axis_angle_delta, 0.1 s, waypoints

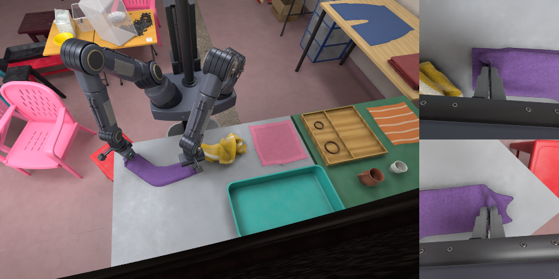R 324 -378 26, 1 1 -100, -74 -68 -1, 3. L 435 -75 26, 0 -2 -100, 13 -99 2, 2. Base. Camera 840 -90 951, -50 12 -86, 22 98 1

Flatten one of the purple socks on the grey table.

right position: -0.6 -0.4 0.3; rotation: 0.71 -0.68 0.18 1.3; gripper: 2.6
left position: -0.2 0.6 0.2; rotation: -0.98 -0.18 0.00 0.9; gripper: 2.6
base: 0.1 -0.1 0.0
